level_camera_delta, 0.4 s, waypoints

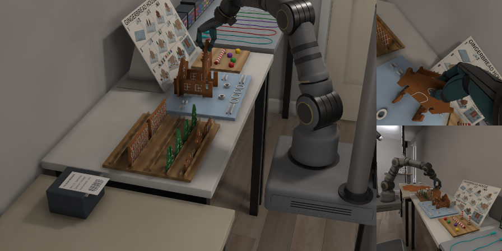R 50 708 1722, 0 100 0, -97 0 23, 4, tips 12 31 105, 17 47 105, 3 48 105. Base. Camera 1734, -1 51 86, 100 2 0

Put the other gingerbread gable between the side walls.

R510511512500500500496t501507498i500495498m500499500 B500500500
